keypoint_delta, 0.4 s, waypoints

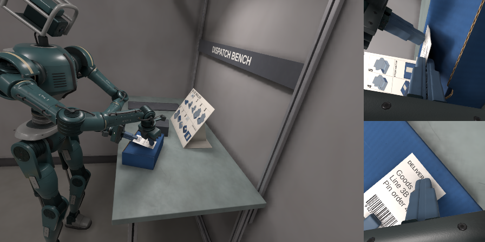R -84 554 889, 13 93 34, 81 10 -58, 0. L -175 551 912, 97 21 -10, -21 98 3, 0. Base. Camera 648, 6 41 91, 99 -14 0

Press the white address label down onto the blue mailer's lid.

R498511500496499502504500497 L500501500501497501500505501
